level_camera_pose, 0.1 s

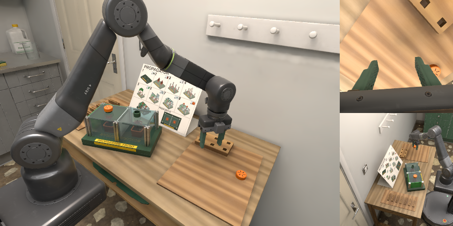R 178 475 605, -1 100 0, 96 1 27, 64. Base. Camera 600, 2 50 87, 100 -4 0
R544619401499600500596501527064 B500500500

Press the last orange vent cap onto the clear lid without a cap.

R559622395500600500598500520064
